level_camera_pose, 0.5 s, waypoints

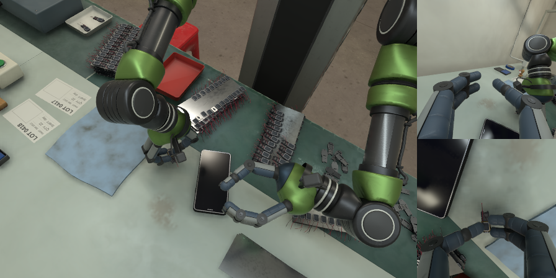R -38 598 338, 0 100 0, -90 0 -43, 7, tips 0 -12 129, 12 11 130, -12 12 131. L 77 455 182, -99 4 -15, -16 -16 98, 20, tips 0 19 145, 12 -18 147, -12 -19 146. Camera 621, 7 84 54, 100 -9 0
R491650334500600500410500457007t500500500i500500500m500500500 L519614296401504485484484598020t500500500i500500500m500500500

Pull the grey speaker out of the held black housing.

R490648333499600500408499462000t500504498i500499500m500497500 L519614296401504485484484598021m500500501
